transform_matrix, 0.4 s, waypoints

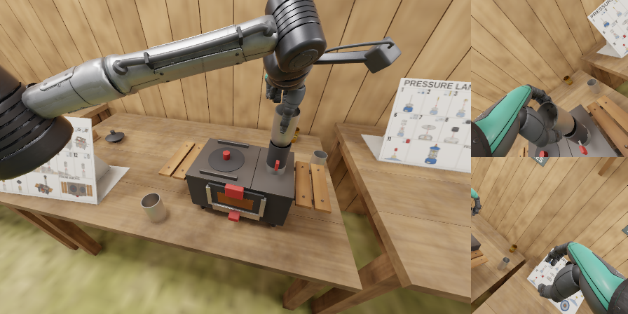R 360 -497 478, 46 0 -89, 89 1 46, 46, tips 16 16 124, 24 77 126, 6 77 125, -10 40 66, -21 40 59. L 558 -140 352, 20 -7 -98, -92 32 -21, 47, tips 15 -10 125, 23 -72 126, 7 -72 125, -10 -43 56, -22 -42 51. Base. Head -3 26. Camera 204 -5 535, 76 -4 -65, -5 -100 1
right matrix: -0.007 0.889 0.458 0.360 1.000 0.006 0.003 -0.497 0.000 0.458 -0.889 0.478; gripper: 0.046; thumb: 0.016 0.016 0.124; index: 0.024 0.077 0.126; middle: 0.006 0.077 0.125; ring: -0.010 0.040 0.066; little: -0.021 0.040 0.059
left matrix: -0.331 -0.923 0.196 0.558 -0.944 0.323 -0.070 -0.140 0.001 -0.208 -0.978 0.352; gripper: 0.047; thumb: 0.015 -0.010 0.125; index: 0.023 -0.072 0.126; middle: 0.007 -0.072 0.125; ring: -0.010 -0.043 0.056; little: -0.022 -0.042 0.051
base: 0.000 0.000 0.000
head: -0.049 0.450

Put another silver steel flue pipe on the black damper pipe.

right matrix: 0.001 0.890 0.456 0.360 1.000 0.001 -0.004 -0.497 -0.004 0.456 -0.890 0.478; thumb: 0.015 0.016 0.124; index: 0.024 0.078 0.126; ring: -0.010 0.040 0.065; little: -0.021 0.039 0.059
left matrix: -0.329 -0.930 0.162 0.554 -0.944 0.324 -0.060 -0.140 0.004 -0.173 -0.985 0.350; gripper: 0.032; thumb: 0.019 -0.053 0.113; index: 0.021 -0.050 0.120; middle: 0.006 -0.053 0.119; ring: -0.010 -0.043 0.055; little: -0.021 -0.041 0.051
base: 0.000 0.000 0.001
head: -0.044 0.452
